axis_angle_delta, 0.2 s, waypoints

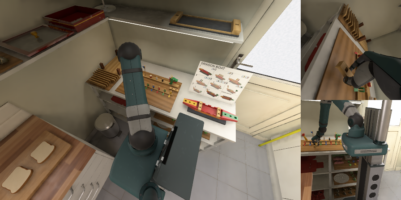R 358 -428 881, -17 -30 -94, 87 -49 0, 9, tips 15 30 124, 15 64 125, 7 44 69. Base. Head -65 55. Camera -30 107 1671, 24 -52 -82, -91 -42 0

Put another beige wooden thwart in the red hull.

position: 3.6 -0.3 1.7; rotation: 0.07 0.03 1.00 2.9; gripper: 0.0; thumb: 0.1 0.8 -0.3; index: 0.1 -0.8 -0.2; middle: 0.0 0.0 -0.2
base: 0.0 0.0 0.0
